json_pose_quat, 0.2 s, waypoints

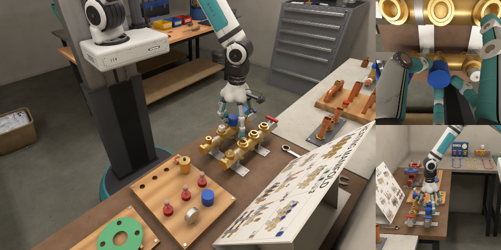R 565 209 94, 0 0 -100, -75 -66 0, 43, tips 0 -29 145, 95 -31 142, 17 24 146, -17 24 146, -94 -31 143. Base. Camera 997 -326 585, -64 47 -61, 62 78 -5
{"arm": {"position": [0.565, 0.209, 0.094], "rotation": [0.001, -0.911, 0.412, -0.002], "gripper": 0.043, "thumb": [0.000, -0.029, 0.145], "index": [0.095, -0.031, 0.142], "middle": [0.017, 0.024, 0.146], "ring": [-0.017, 0.024, 0.146], "little": [-0.094, -0.031, 0.143]}, "base": [0.000, 0.000, 0.000]}

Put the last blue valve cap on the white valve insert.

{"arm": {"position": [0.565, 0.209, 0.107], "gripper": 0.046, "thumb": [0.000, -0.030, 0.146], "index": [0.110, -0.036, 0.132], "middle": [0.018, 0.025, 0.147], "ring": [-0.018, 0.025, 0.146], "little": [-0.109, -0.036, 0.133]}}
